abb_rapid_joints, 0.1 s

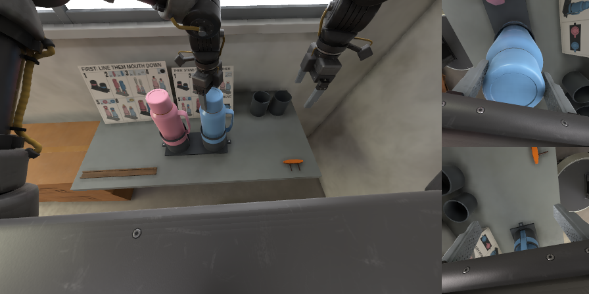R joints 131 36 -127 109 -69 27 -109, 501 -302 362, 0 0 -100, -100 7 0, 110. L joints 121 -5 -125 85 -55 33 -118, 542 10 309, 1 0 -100, 87 -50 1, 78. Torso joints 735. Base. Camera 118 -3 694, 49 -3 -87, -6 -100 0
T_ROB_R: MoveAbsJ [131.4,36.0,-127.4,109.2,-69.4,27.0,-108.6], vmax, fine, tool0;
T_ROB_R: g_MoveTo 110.0;
T_ROB_L: MoveAbsJ [120.9,-5.0,-124.8,85.5,-54.7,32.8,-118.3], vmax, fine, tool0;
T_ROB_L: g_MoveTo 78.5;
Set_torso [735.4];
Set_base [0.0,0.0,0.0];

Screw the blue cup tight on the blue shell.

T_ROB_R: MoveAbsJ [131.4,36.2,-127.5,109.3,-69.4,26.9,-108.7], vmax, fine, tool0;
T_ROB_L: MoveAbsJ [120.9,-5.3,-124.6,85.7,-54.5,33.0,-118.6], vmax, fine, tool0;
T_ROB_L: g_MoveTo 99.6;
